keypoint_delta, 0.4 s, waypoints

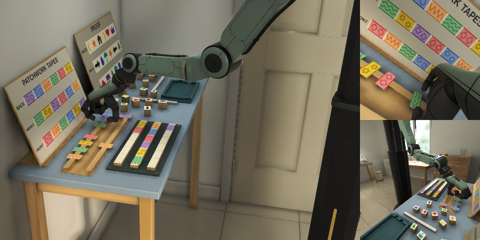R -268 740 1513, -1 100 1, -97 -1 23, 26, tips 22 25 128, 22 88 130, 8 52 89, -13 49 79. Base. Camera 1565, 1 43 90, 100 -3 0

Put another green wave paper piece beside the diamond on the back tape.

R494503501504500502494500497t500500500i500499500m500500500r500500500 B500500500
